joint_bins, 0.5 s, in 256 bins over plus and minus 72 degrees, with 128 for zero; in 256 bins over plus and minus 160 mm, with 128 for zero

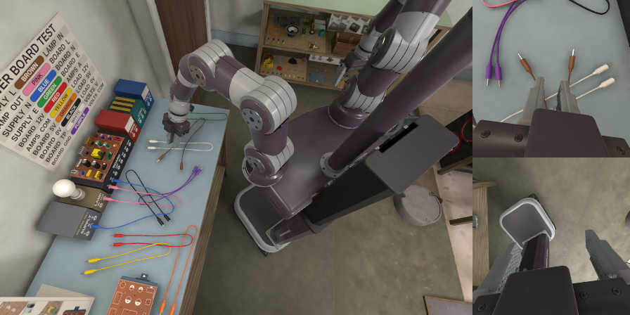R joints 52 -3 13 142 0 28 -31, 189 -354 225, 0 0 -100, -35 -94 0, 94. L joints 13 13 64 72 -43 42 129, 387 369 104, -14 43 -89, 96 29 -1, 22. Torso joints 760. Base. Camera -104 428 872, 35 -27 -90, -56 -82 4

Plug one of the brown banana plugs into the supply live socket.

128 128 128 128 128 128 128 255 132 138 127 120 139 140 149 62 128 128 128 128
